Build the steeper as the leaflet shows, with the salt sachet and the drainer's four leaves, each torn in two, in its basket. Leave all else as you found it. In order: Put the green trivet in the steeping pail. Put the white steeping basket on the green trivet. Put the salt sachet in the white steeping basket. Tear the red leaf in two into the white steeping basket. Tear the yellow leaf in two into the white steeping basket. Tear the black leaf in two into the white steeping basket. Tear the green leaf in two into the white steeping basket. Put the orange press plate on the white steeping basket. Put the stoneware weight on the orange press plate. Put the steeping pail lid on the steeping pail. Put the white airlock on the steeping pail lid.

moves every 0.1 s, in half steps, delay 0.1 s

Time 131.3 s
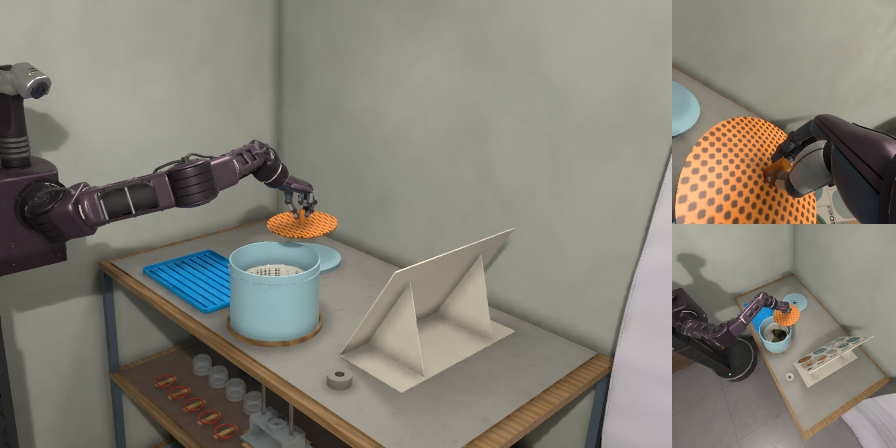C519 R485634656516598507591482538008t513527604i520547605m505548605r491536547l482535543e433593581

hold
hold
hold
hold
hold
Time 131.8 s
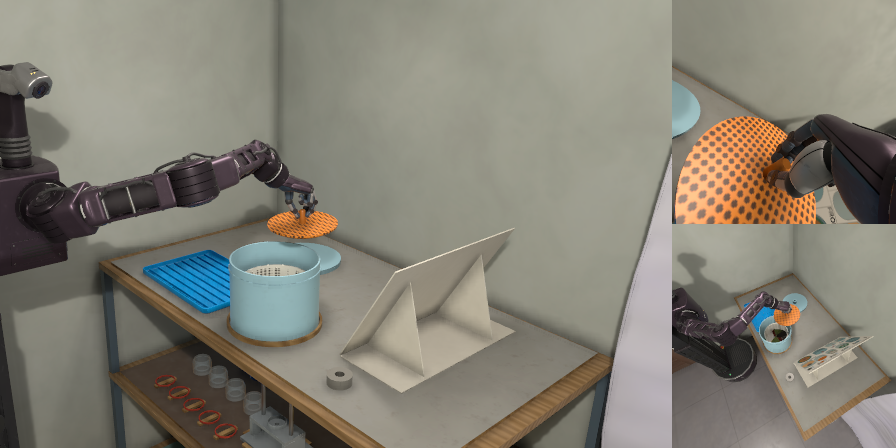C519 R485634656516598507591482538008t513527604i520547605m505548605r491536547l482535543e433593581

R490502471500498500500
R484508441500496500500
R479512416500494500500
R475516405500492500500
R473516403500492500500
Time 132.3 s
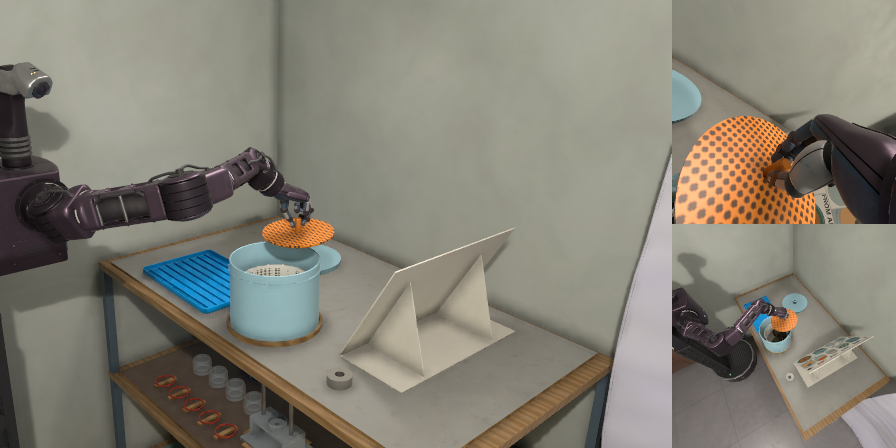C519 R483637643516598507589482541008t513527604i520547605m505548605r491536547l482535543e431596570

R474516409500494500500
R479514424500494502500
R484510441
R490504467498498500500
hold
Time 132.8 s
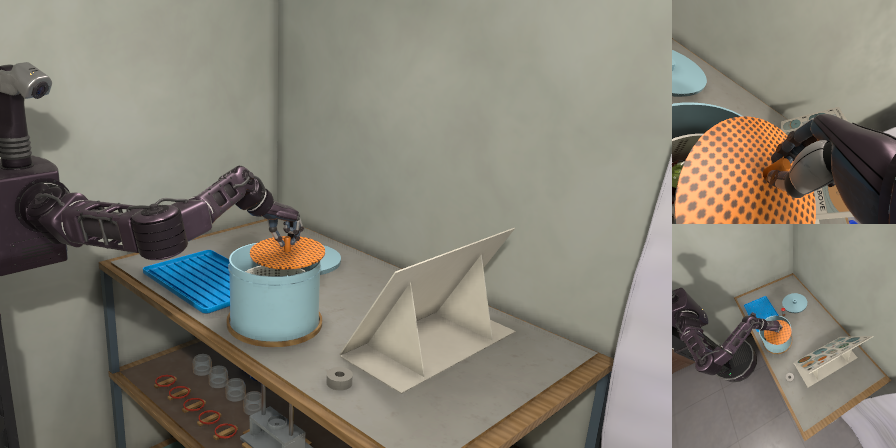C519 R477641623515598509587482545008t513527604i520547605m505548605r491536547l482535543e423607548

hold
R498498502500500502500
hold
hold
hold
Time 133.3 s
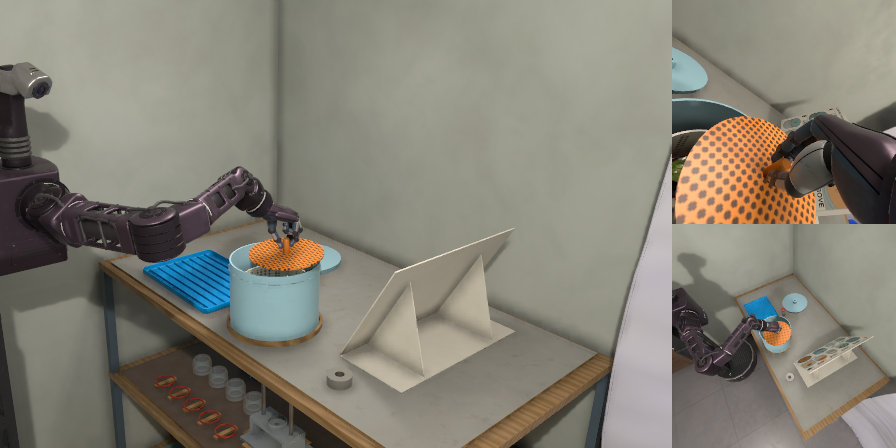C519 R477641623515599508587483546008t513527604i520547605m505548605r491536547l482535543e422608547

hold
R483498531498500502500
R468500557495500505500e520468539
R467512561494498507500e522468543
R474526546495498505500t500516494i499493497m499490495
R485538523
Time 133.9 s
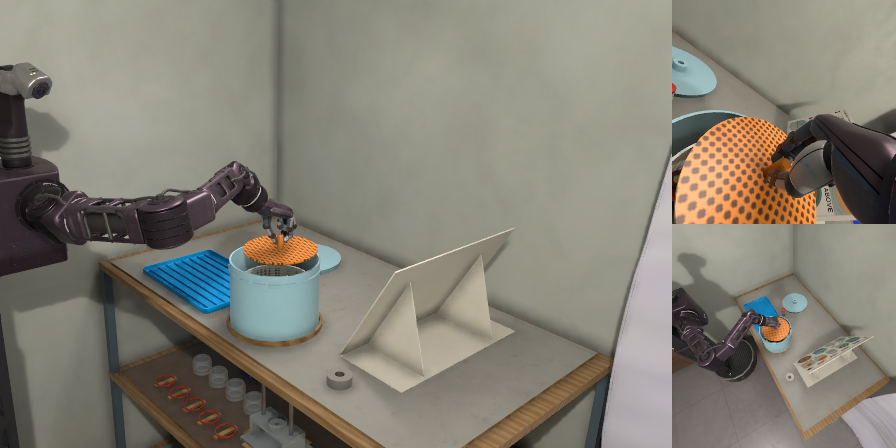C519 R473642631512599506587487547008t513527604i520547605m505548605r491536547l482535543e425603553

R492544509
R498546502
R498546502
R498544502
R498540502
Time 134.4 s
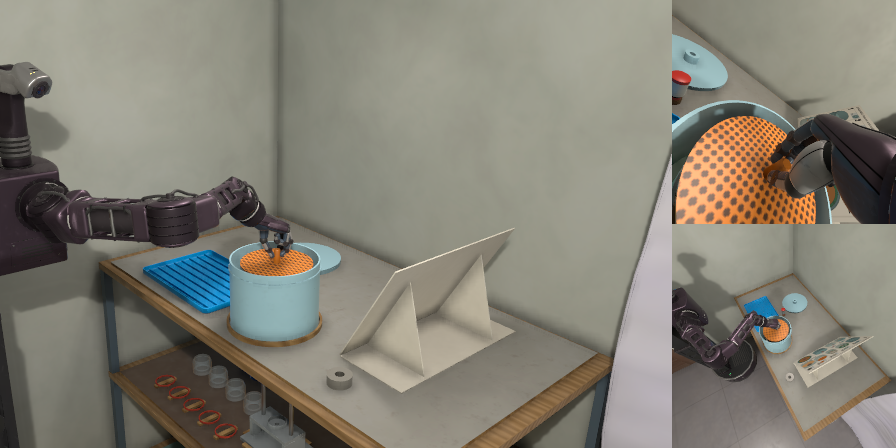C519 R471653634511599504587488547008t513527604i520546605m504548605r491536547l482535543e427605556

R498532500
R496524499
R496514499
hold
hold
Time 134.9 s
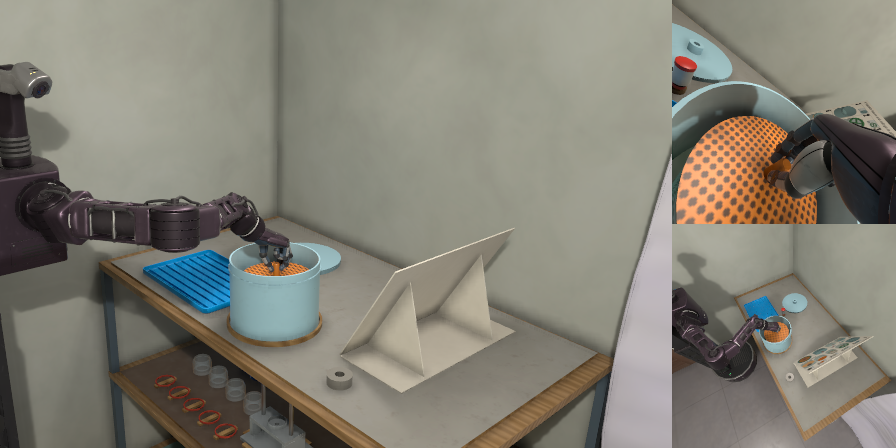C519 R471661634511599504587488547008t513527604i520546605m504548604r491536547l482535543e428608557

hold
Rt500508498i499497499m500495498
R498496502t499500500i500499500m500499500
Rt500498500i500502500m500502500
R498492502t500496500i500504500m500504500
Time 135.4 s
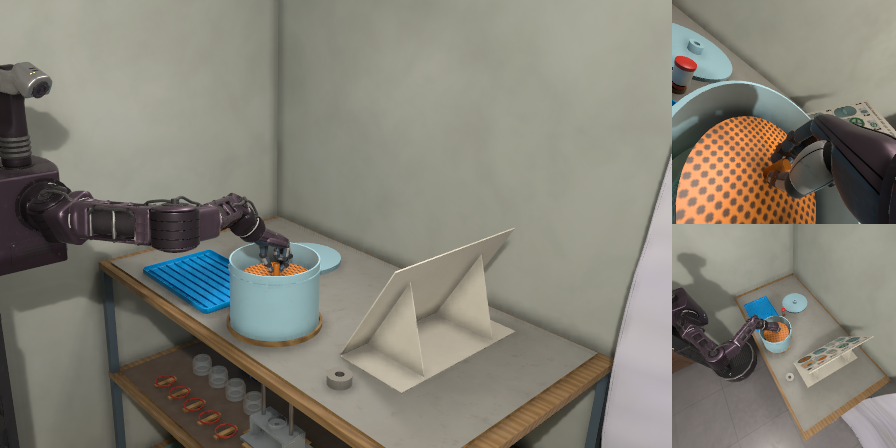C519 R471661634511599504587488547009t513526604i520546605m504548605r491536547l482535543e428608557

R498474502t500491500i502515500m500512500r500500501l500500501
R498452498500502500500t500478499i501525500m500524500r500498505l500499503
R504434480500504502500t500470499i501533500m501528501r500499503
R509428457500506502500t500475499i499525500m501528500r500498505l501499504
R515446428500508502500i498514500r500499504l500500503
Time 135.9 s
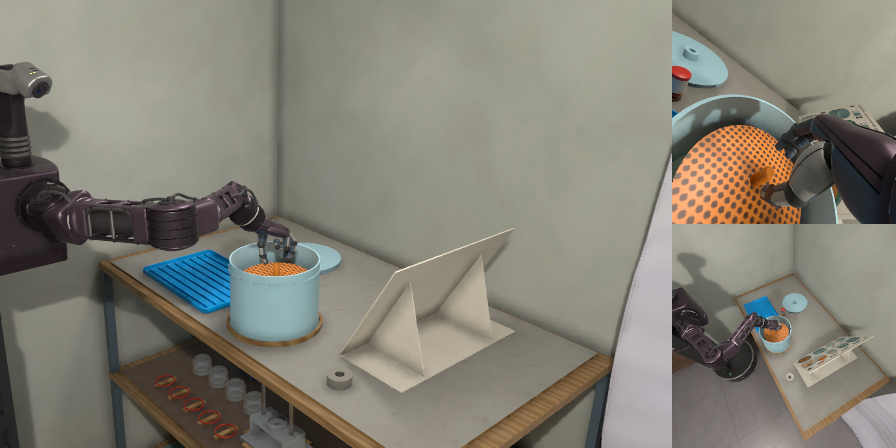C519 R471653633511599504588488546052t513506605i522570606m504570606r492535551l482534546e427606555

R520472406500512502500i498506499r500499504
R524486395499514504500i499504499r500500502
R526488395499514504500r500500501l500500501
R528494395497514504500r500500501
R532500396497514504500
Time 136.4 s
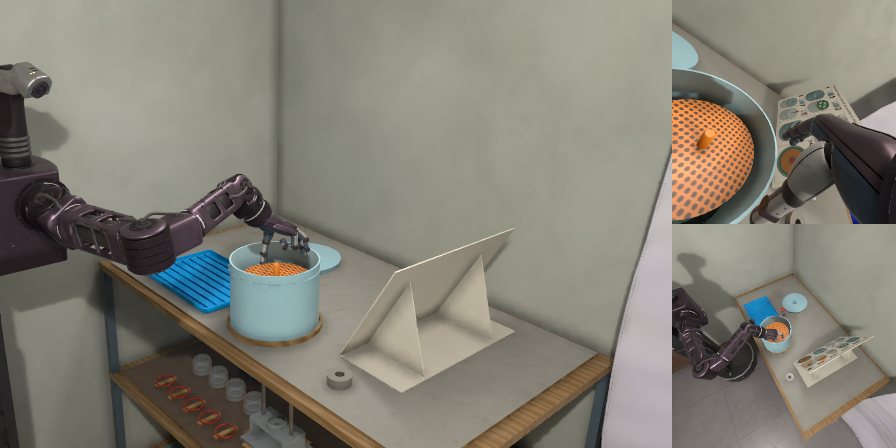C519 R477644609508600504592491537081t513491604i520587605m505588605r492534555l481534549e418613541

R541516402498512502500
R547532412498512502500l501499501
R554548426500510502500
R560562439500508502500
R561572451
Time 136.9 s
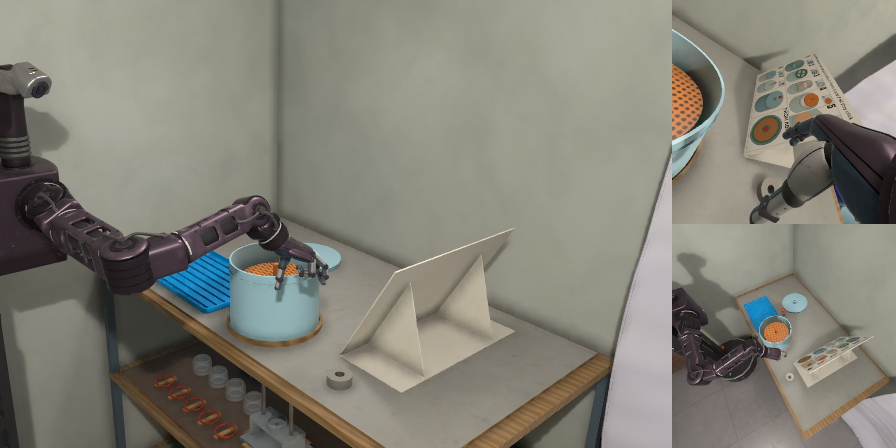C519 R488650584506600502596494527081t513491604i520588605m505588605r492534556l482533550e412618535

R562578460498504500500
R563580464498504500500
R560576468
R550564474500504498500
R537548479
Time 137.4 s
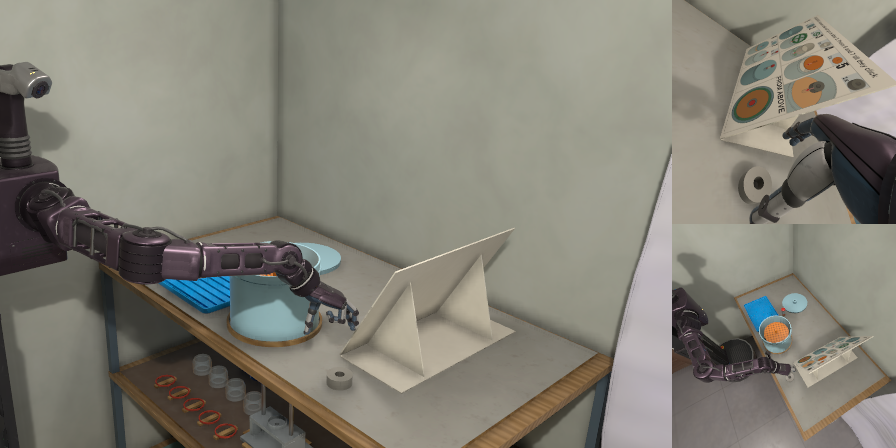C519 R505670573504600501597496524081t513491604i520588605m505588605r492534556l482533550e419616542

R520526490
R506508499
hold
hold
hold
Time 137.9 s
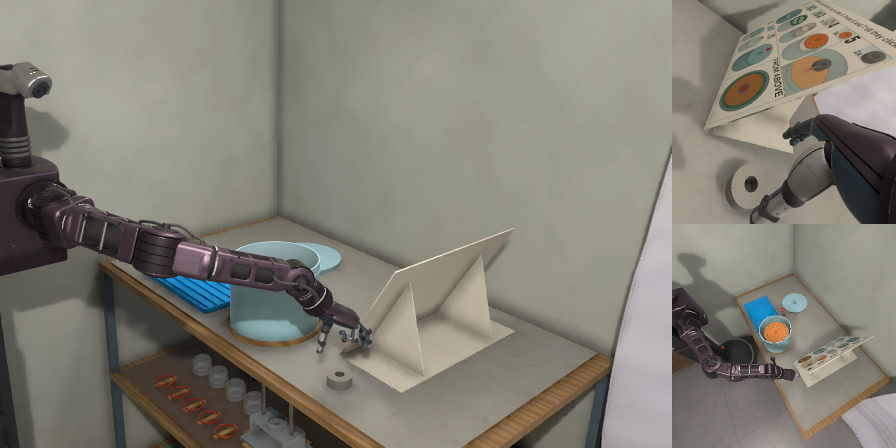C519 R510677569505600502597495522081t513491604i520588605m505588605r492534556l482533550e423616547

hold
R497500504
hold
hold
R497498504
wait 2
R494524501t500508501i500493501m500495500
R492550498
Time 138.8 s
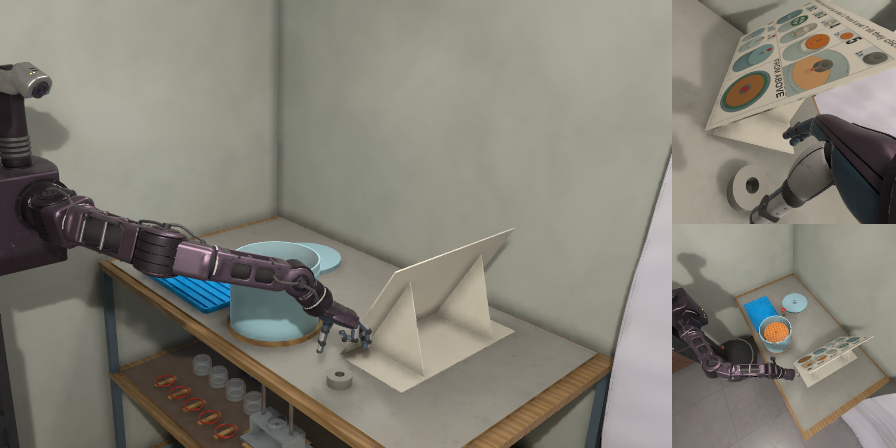C519 R510677570505600502597495522081t513491604i520588605m505588605r492534556l482533550e423616547

R492562498498500500500i500494500m500495500
R492560498t500504500i500496500m500495500
R494552501t500504500i500496500m500495500
R496540501i500495500m500495500
R496522501t500504500i500495500m500495500
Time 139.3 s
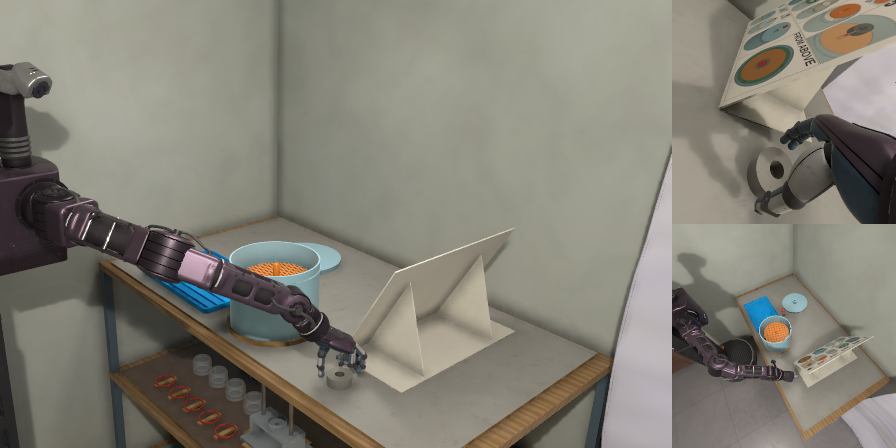C519 R509692569505600501597495522065t513501605i520578605m505579605r492534556l482533550e425620551

R496508501t499504500i500496500m500495500
Rt499504500i500495500m500495500
Rt500504500i500495500m500495500
Rt500504500i500495500m500495500
Ri500495500m500495500
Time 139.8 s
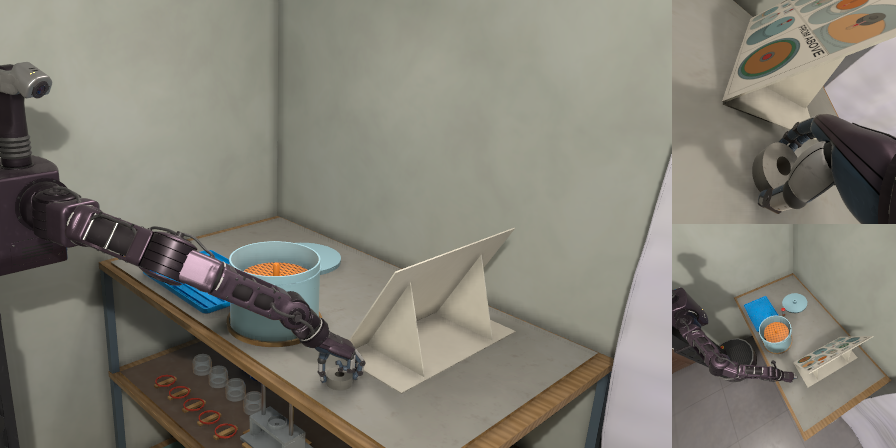C519 R509695569505600501597495522052t513506605i520571605m505572605r492534556l482533550e426622552

Rt500503500i500498500m500498500
Rt501513499i500494500m500495499r500500498l500500498
Rt501523497i499490499m500491498
Rt502525496i499489499m500489498r500500497l501500498
R498496502t502526495i499487498m500487497l501500498
Ri499486498r500500498
Rr500500498l500500498
Rr500500498l500500498
hold
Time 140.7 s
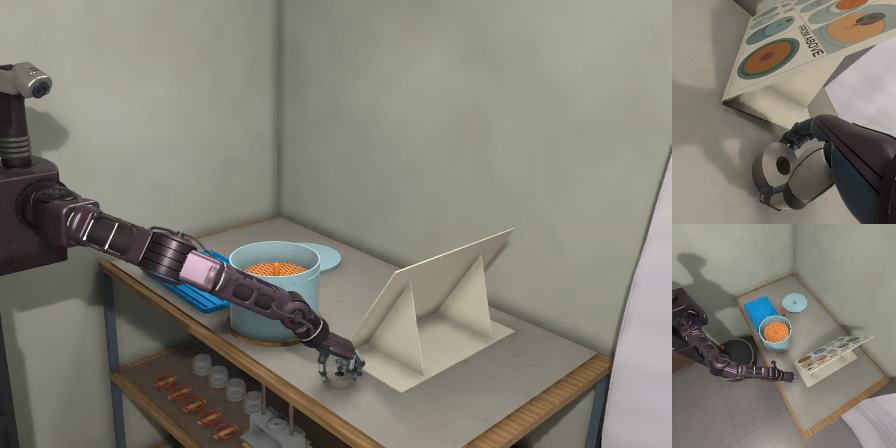C519 R509695569505600501597495522049t513508604i520569605m505570605r492533552l483533546e426622552

Rr500500498l500500498
R495484503
R495460505
R490436516500498500500r500501498l500501499
R482418535500496500500
R475408550500496500500
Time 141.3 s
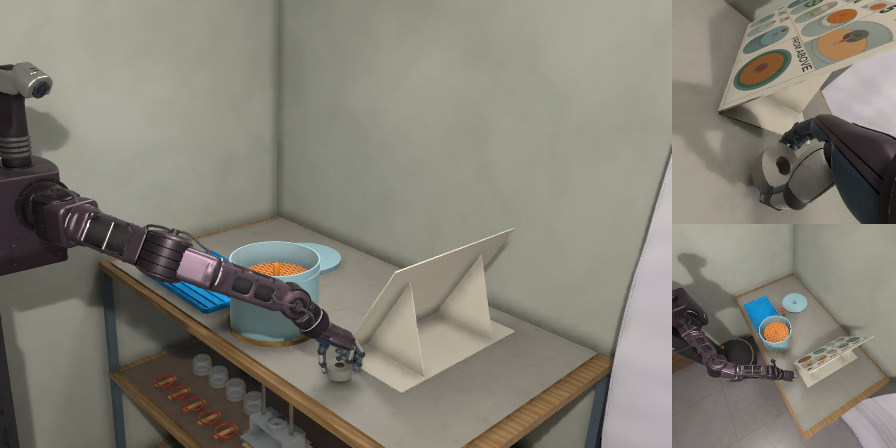C519 R508688570505600501597495523049t513508604i521569605m505570605r492534549l482533544e424619549

R473406560500494500500
R472406564500494500500
R472408564500494502500i498486498r500501499l500501499
R472406564500492502500
R472406566500492502500
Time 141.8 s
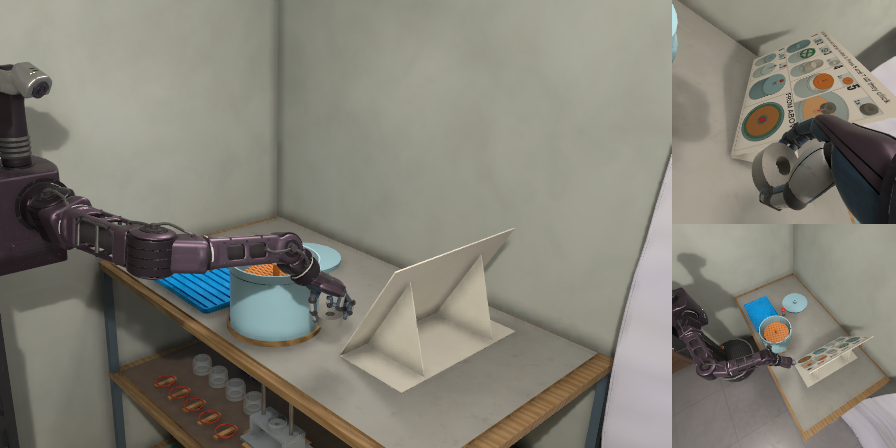C519 R502664585505600501596494527049t513508604i520569605m505570605r492534548l482534543e420615544

R469408569500492500500
R467414571502492500500
R459428577502492500500
R450446584500490502500
R440468590500488502500
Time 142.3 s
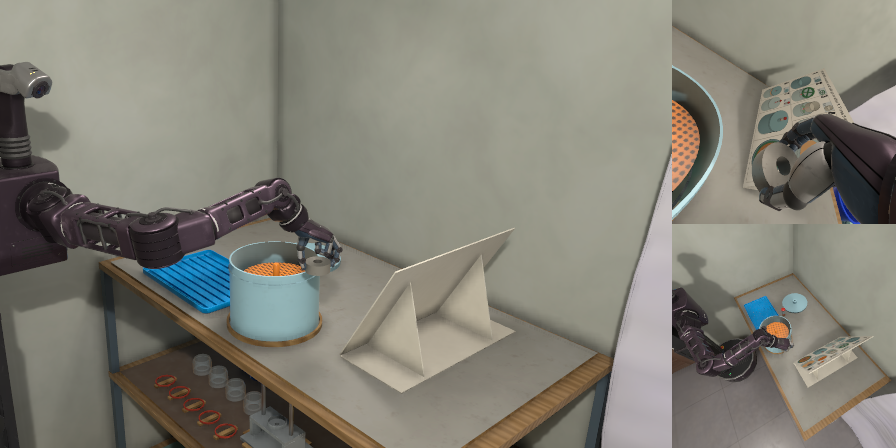C519 R494642602505600502594494534049t513508604i520569605m505570605r492535547l482535543e422610547

R435494589500488500500e512486521
R431514588500488500500e510484520
R429524585500488500500
R435528574500490502500
R447524560502492502500
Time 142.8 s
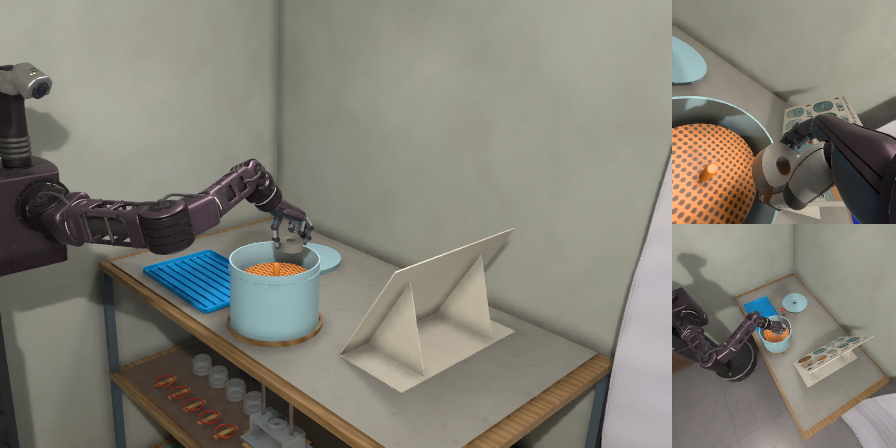C519 R478641625505600502590494543049t513508604i520569605m505570605r492535547l482535543e426606553

R463516539
R482506519500498500500
R495500505500498500500
hold
hold
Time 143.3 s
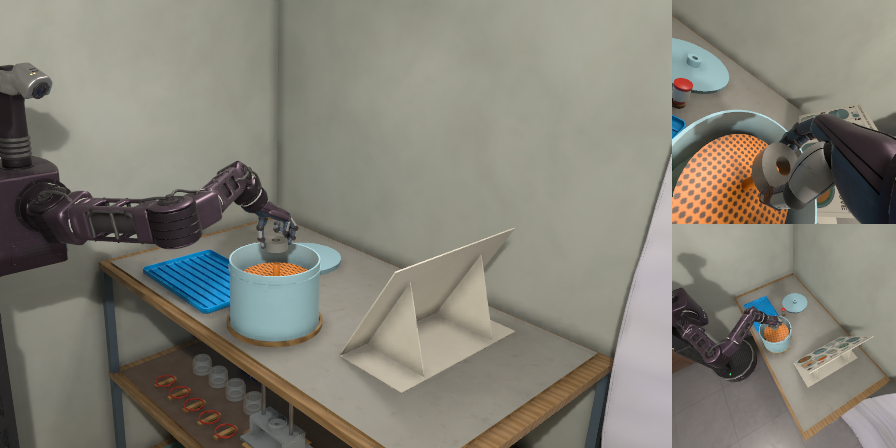C519 R470645634505600502588495547049t513508604i520569605m505570605r492535547l482535543e428605557

R498520502
R500540502498500502500
R500550502
R498550502
R498548502
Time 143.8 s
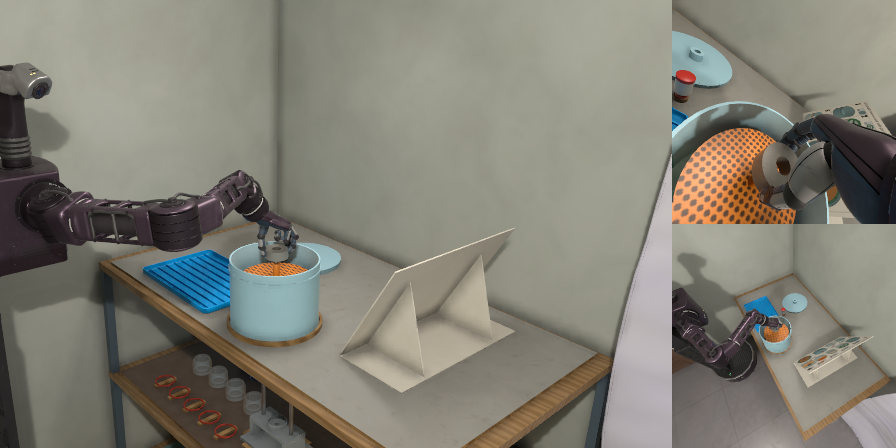C519 R471652634503600501588496547049t513508604i520569605m505570605r492535547l482535543e429607558

R498544500
R498536502
R496526501
R496514501
hold
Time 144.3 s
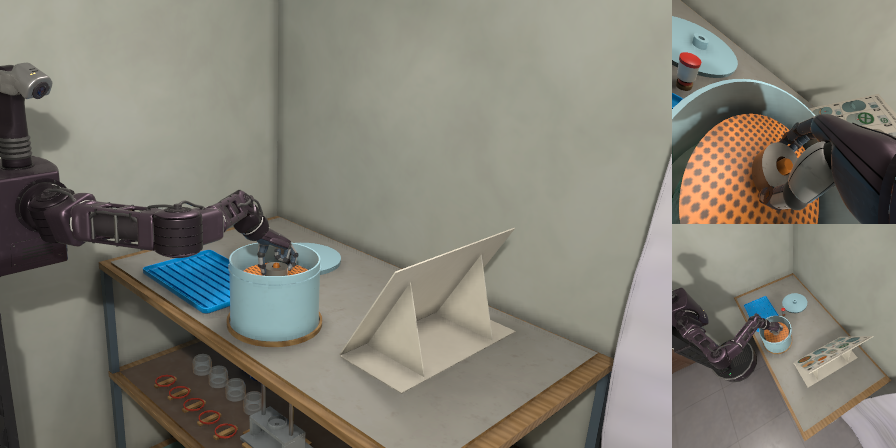C519 R471663634504600501588496547049t513508604i520569605m505570605r492535547l482535543e429611558

hold
hold
hold
R500500500
hold
R500500500
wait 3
Rt500513499i499493499m500494499
R498498500t500499500i500499500m500499500
R498496500t500498500i500502500m500502500
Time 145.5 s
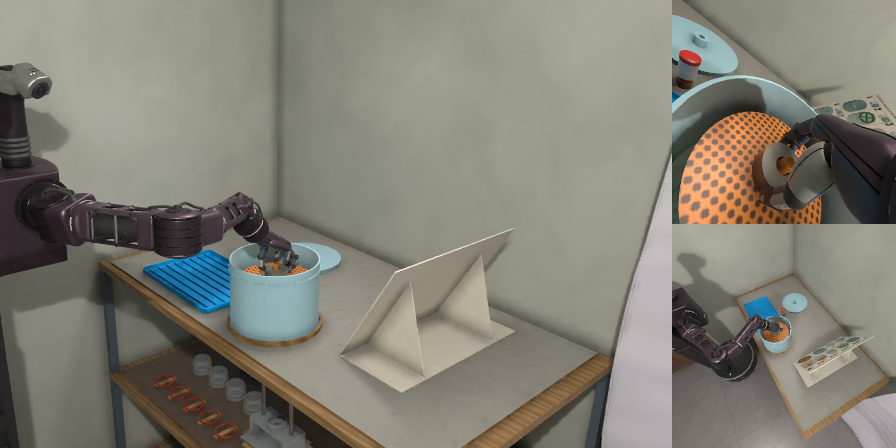C519 R471663634504600502588496547049t513508604i520569605m505570605r492535547l482535543e429611558

Rt500496500i500504500m500504500
R498496502t500492500i500510500m500510500r500500501l500500501
R498492502i500508500m500508500r500498503l500498504
R498478502t500496500i500505500m501504500r500499505l500499503
R500460502t500501500l500499505e498482500
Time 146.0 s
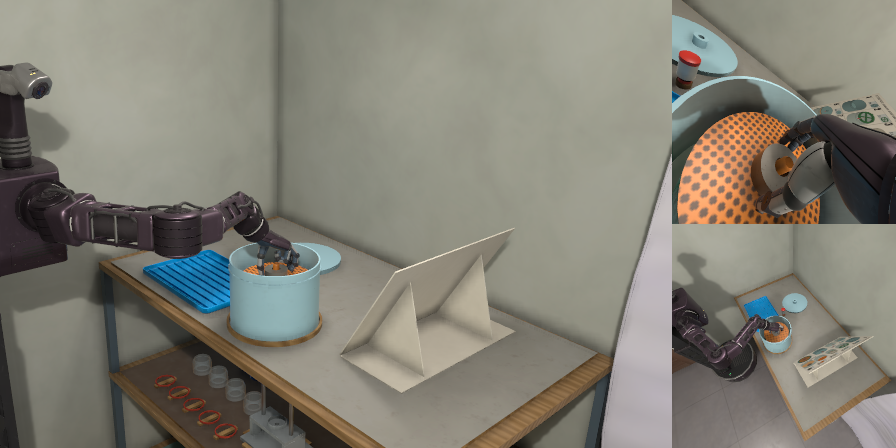C519 R471663634504600501588496547066t512500605i520577605m505578605r492535548l482534544e429611558

R499438504t500502500r500500502
R501422506500504500500r500500502l501499503
R504430511498510502500l500500501
R509446516497514504500r500500502l500500501
R505472515499510504500l500500501
